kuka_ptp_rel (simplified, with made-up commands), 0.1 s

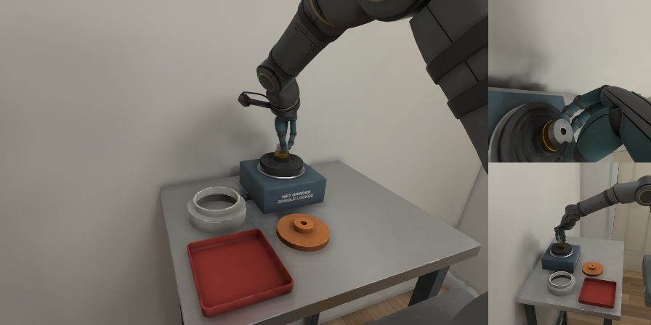R joints -20 34 -23 88 -25 39 68, 592 -52 134, 0 0 -100, 66 -75 0, 17, tips 5 23 103, 22 54 105, 3 51 105. Torso joints 579. Base. Camera 25 270 374, 85 -33 -41, -35 -94 2

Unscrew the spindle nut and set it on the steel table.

PTP_REL {A1 2.28, A2 -1.50, A3 1.99, A4 1.76, A5 0.29, A6 -3.32, A7 -5.45}
GRIP(3.9)
SET_thumb({thumb_x -4.8, thumb_y -7.7, thumb_z 1.1})
SET_index({index_x 1.9, index_y 6.1, index_z 2.0})
SET_middle({middle_x -0.2, middle_y 2.9, middle_z 0.9})
